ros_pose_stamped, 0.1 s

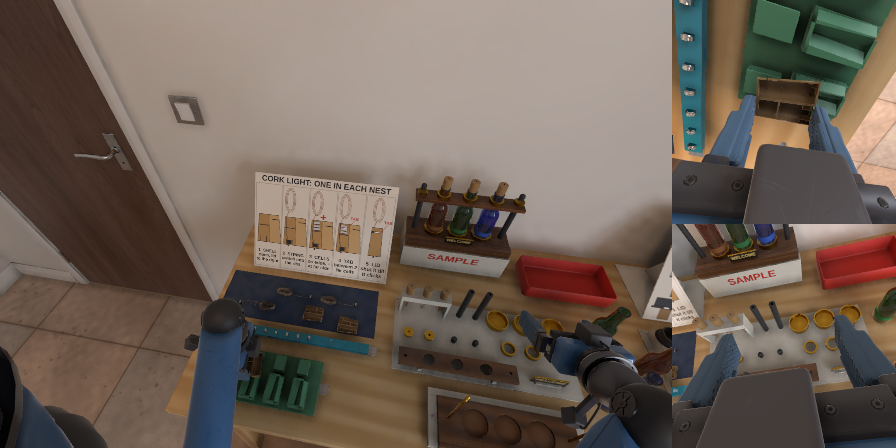R 452 -328 303, 82 0 -57, 0 -100 0, 94. L 364 279 63, 0 0 -100, -100 -9 0, 54. Base. Camera 108 14 866, 67 12 -73, 18 -98 0
right_pose: {position: {x: 0.4521, y: -0.3283, z: 0.3033}, orientation: {x: -0.887, y: 0.001, z: -0.462, w: 0.000}}
right_gripper: {position: 0.0940}
left_pose: {position: {x: 0.3639, y: 0.2788, z: 0.0633}, orientation: {x: -0.738, y: 0.674, z: -0.001, w: 0.002}}
left_gripper: {position: 0.0538}
base: {forward: 0.0000, left: 0.0000, turn_left: 0.000}

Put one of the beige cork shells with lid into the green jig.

right_pose: {position: {x: 0.4523, y: -0.3282, z: 0.3032}, orientation: {x: -0.887, y: 0.001, z: -0.462, w: 0.000}}
left_pose: {position: {x: 0.3377, y: 0.2720, z: 0.0551}, orientation: {x: -0.711, y: 0.703, z: -0.001, w: 0.002}}
left_gripper: {position: 0.0500}
